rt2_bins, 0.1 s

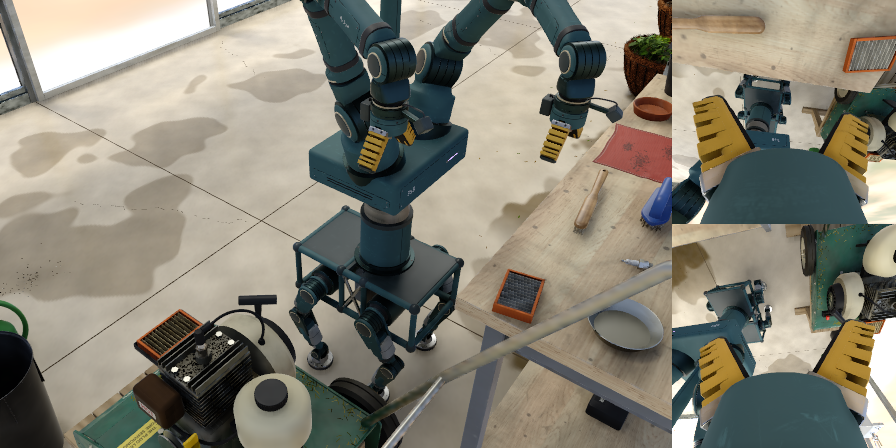R 298 -420 1188, 0 0 -100, 0 -100 0, 87. L 526 -104 1140, 0 0 -100, 0 -100 0, 87. Camera 857 -1267 1819, -50 61 -62, 78 63 -1

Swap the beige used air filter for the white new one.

0 128 128 128 128 128 128 1 128 128 128 128 128 128 1
